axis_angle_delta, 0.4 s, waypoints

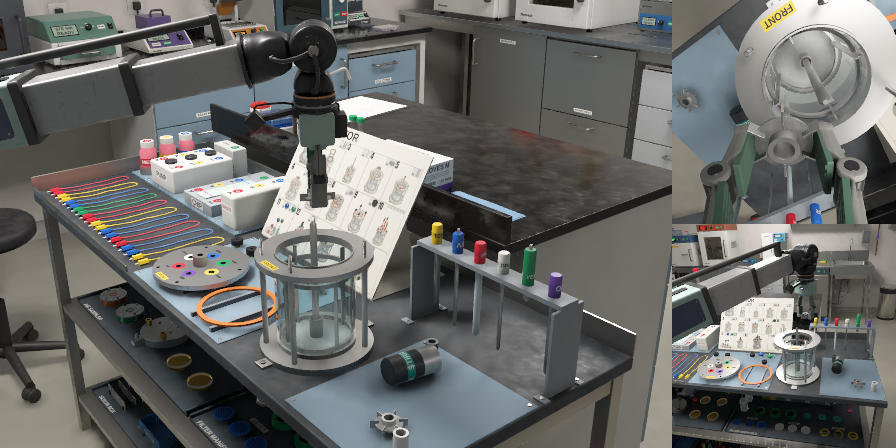R 647 -408 1079, 0 0 -100, 50 87 0, 43. Base. Camera -18 -1361 1501, 55 75 -38, 80 -60 -2

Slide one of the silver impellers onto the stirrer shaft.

position: 1.6 3.8 -0.9; rotation: 0.54 -0.34 -0.77 0.4; gripper: 3.3
